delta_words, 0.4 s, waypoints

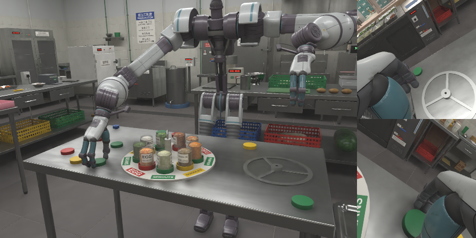R -331 425 1021, 0 100 0, -38 0 -92, 65, tips 21 17 153, 30 101 155, 6 102 154. L 430 197 1001, -1 100 -1, 37 1 93, 75, tips 21 -10 153, 30 -106 155, 6 -106 155. Base. Camera 445, -1 25 97, 100 3 0

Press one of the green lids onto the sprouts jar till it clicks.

R down 4 away 1 tipaway 0 close 4t500502500i500495500m500495500 L down 1 tipaway 0 open 1t499500500i500499500m500500500 B500500500
